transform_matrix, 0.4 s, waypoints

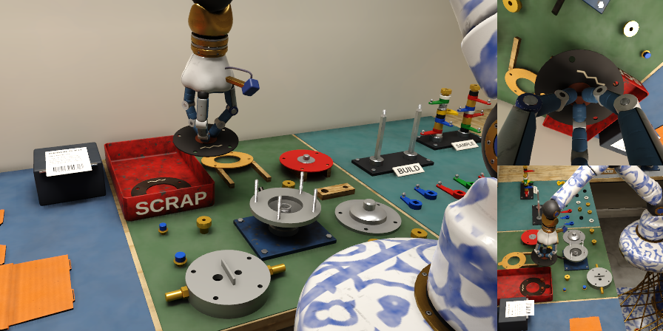R 602 14 145, 14 -3 -99, 18 98 0, 9, tips 0 -13 145, 11 5 145, -11 5 145. Base. Camera -65 379 429, 75 -52 -42, -56 -83 3
matrix: -0.973 0.181 0.144 0.602 0.179 0.983 -0.027 0.014 -0.147 0.000 -0.989 0.145; gripper: 0.009; thumb: 0.000 -0.013 0.145; index: 0.011 0.005 0.145; middle: -0.011 0.005 0.145
base: 0.000 0.000 0.000

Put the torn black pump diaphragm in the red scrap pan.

matrix: -0.942 0.181 0.283 0.725 0.174 0.983 -0.050 0.057 -0.287 0.002 -0.958 0.092; gripper: 0.000; thumb: 0.000 -0.009 0.143; index: 0.002 0.002 0.142; middle: -0.002 0.002 0.140
